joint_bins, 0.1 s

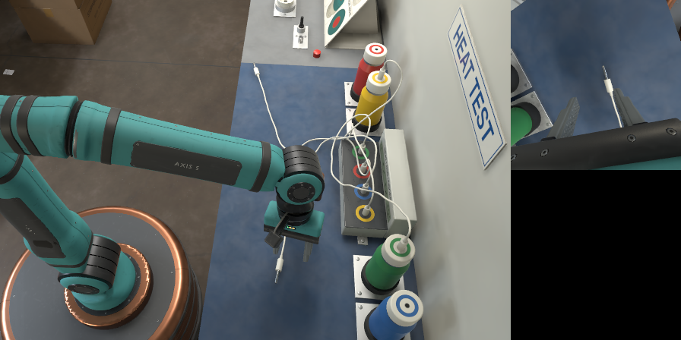R joints -7 -5 113 -14 72 -69, 597 11 85, 3 -23 -97, -99 15 -7, 55. Camera 581 -337 906, -9 55 -83, 99 15 -1

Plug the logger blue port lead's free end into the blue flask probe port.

126 128 130 124 130 129 128
